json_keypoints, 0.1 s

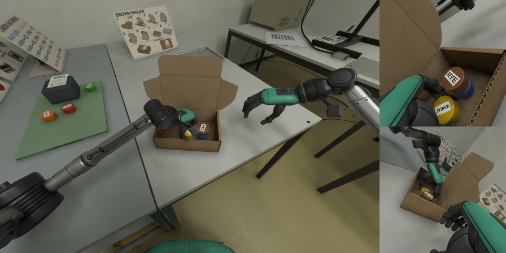R 547 -235 831, 8 24 -97, 32 91 25, 50, tips 15 14 124, 21 79 125, 4 80 125, -13 80 122, -27 82 109. L 554 5 745, 6 -5 -100, -84 53 -8, 47, tips 15 -14 125, 24 -76 126, 6 -76 125, -10 -43 56, -22 -42 51. Base. Head 0 34. Camera 195 0 1186, 66 0 -75, 0 -100 0
{"right": {"points": [537.6, -264.0, 946.9, 535.3, -267.3, 821.9, 557.9, -203.1, 839.6], "thumb": [15.2, 14.2, 124.4], "index": [20.6, 79.2, 125.1], "middle": [4.2, 79.8, 124.8], "ring": [-12.8, 79.7, 121.6], "little": [-27.2, 81.8, 109.0]}, "left": {"points": [546.4, 10.7, 864.2, 525.2, 23.0, 742.0, 582.0, -13.0, 747.1], "thumb": [15.0, -13.9, 124.6], "index": [23.8, -76.3, 125.6], "middle": [6.0, -76.4, 125.5], "ring": [-9.9, -43.1, 56.0], "little": [-21.8, -41.7, 51.0]}, "base": [0.0, 0.0, 0.000], "head": [-0.002, 0.601]}

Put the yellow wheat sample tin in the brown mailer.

{"right": {"points": [537.5, -264.0, 947.0, 535.3, -267.2, 822.0, 557.9, -203.2, 839.7], "thumb": [14.8, 14.9, 124.3], "index": [20.5, 79.2, 124.7], "middle": [4.3, 79.9, 124.8], "ring": [-12.9, 80.3, 121.1], "little": [-27.2, 82.0, 108.7]}, "left": {"points": [546.1, 11.1, 866.1, 523.8, 24.2, 743.8, 582.6, -13.2, 749.1], "thumb": [15.0, -12.5, 124.6], "index": [23.8, -78.8, 125.6], "middle": [6.0, -78.8, 125.5], "ring": [-10.0, -43.4, 55.8], "little": [-21.4, -41.7, 50.9]}, "base": [0.1, 0.2, 0.000]}
